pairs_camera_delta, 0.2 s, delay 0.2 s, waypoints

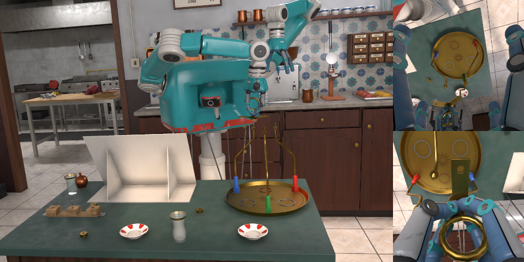R 205 -67 1309, -1 96 29, -60 -23 76, 2, tips 0 -4 121, 7 0 122, 0 12 123, -7 0 122. L 321 -242 1475, 6 97 23, 93 -13 34, 126, tips 0 73 123, 73 0 123, 0 -73 123, -73 0 123. Base. Camera 575, -7 -97 -22

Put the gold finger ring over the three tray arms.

R: position x=+46 y=+2 z=+27 rotation rx=+0.2 ry=+0.7 rz=+0.3 grip=-2 thumb thumb_x=+0 thumb_y=+18 thumb_z=-13 index index_x=-38 index_y=+7 index_z=-39 middle middle_x=+0 middle_y=-42 middle_z=-51 ring ring_x=+38 ring_y=+7 ring_z=-41 | L: position x=+0 y=+0 z=+0 rotation rx=-0.2 ry=-0.7 rz=-0.3 thumb thumb_x=+0 thumb_y=+0 thumb_z=-1 index index_x=+0 index_y=+0 index_z=+0 middle middle_x=+0 middle_y=+0 middle_z=+0 ring ring_x=+1 ring_y=+0 ring_z=+0 | base forward=+0 left=+0 turn_left=+0.0
